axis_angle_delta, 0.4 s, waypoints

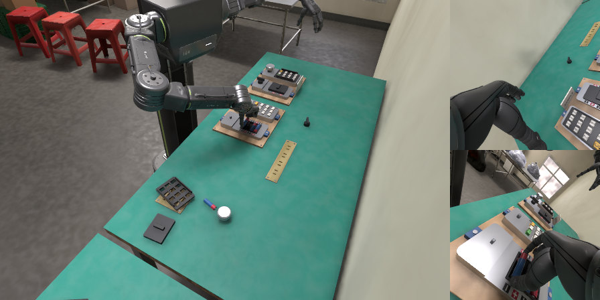R 416 -10 45, 0 0 -100, -31 95 0, 30, tips 13 10 104, 13 66 105, 5 38 53, -9 36 47, -18 35 43. L 328 465 264, 0 0 -100, -100 0 0, 81, tips 13 10 103, 18 -89 104, 3 -90 105, -11 -90 102, -24 -88 86. Base. Camera 985 -664 763, -50 48 -72, 69 73 0

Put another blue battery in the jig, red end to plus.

right position: 0.0 0.0 -0.6; rotation: 0.55 -0.59 0.60 0.8; gripper: 1.4; thumb: 0.0 0.9 -0.1; index: 0.0 -0.9 -0.1; middle: 0.0 0.0 0.0; ring: 0.0 -0.1 0.1; little: 0.0 0.0 0.0
left position: 0.0 -0.1 0.0; rotation: 0.90 -0.43 0.02 0.1
base: -0.1 0.0 0.0
